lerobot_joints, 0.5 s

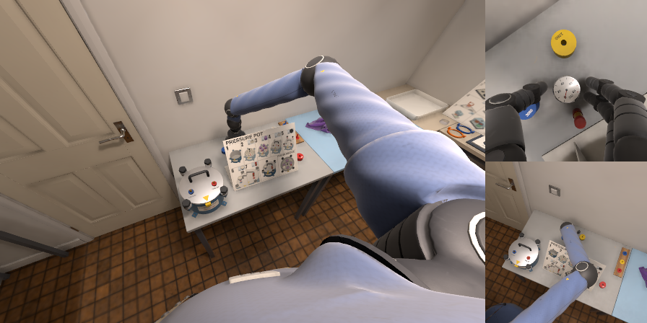R joints 85 26 -124 71 -52 -10 -98, 946 -281 44, 25 -15 -96, -55 -84 -1, 68, tips 0 -46 176, 15 44 178, -15 44 178. Torso joints 876. Base. Head -19 50. Camera 132 -32 907, 60 -20 -77, -33 -95 0
{"j1.pos": 85.2, "j2.pos": 25.7, "j3.pos": -123.8, "j4.pos": 71.1, "j5.pos": -51.6, "j6.pos": -10.5, "j7.pos": -97.7, "grip.pos": 45, "thumb_x.pos": 0.0, "thumb_y.pos": -46.0, "thumb_z.pos": 176.2, "index_x.pos": 15.2, "index_y.pos": 44.4, "index_z.pos": 178.0, "middle_x.pos": -15.2, "middle_y.pos": 44.3, "middle_z.pos": 177.9, "t1.pos": 876.3, "forward.pos": 0.0, "left.pos": 0.0, "turn_left.pos": 0.0, "pan.pos": -19.0, "tilt.pos": 50.3}

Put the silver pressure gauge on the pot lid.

{"j1.pos": 85.2, "j2.pos": 25.9, "j3.pos": -123.8, "j4.pos": 71.4, "j5.pos": -51.4, "j6.pos": -10.7, "j7.pos": -97.7, "grip.pos": 31, "thumb_x.pos": 0.0, "thumb_y.pos": -34.0, "thumb_z.pos": 176.2, "index_x.pos": 15.2, "index_y.pos": 32.4, "index_z.pos": 178.0, "middle_x.pos": -15.2, "middle_y.pos": 32.3, "middle_z.pos": 177.8, "t1.pos": 876.3, "forward.pos": 0.0, "left.pos": 0.0, "turn_left.pos": 0.0, "pan.pos": -18.9, "tilt.pos": 50.3}
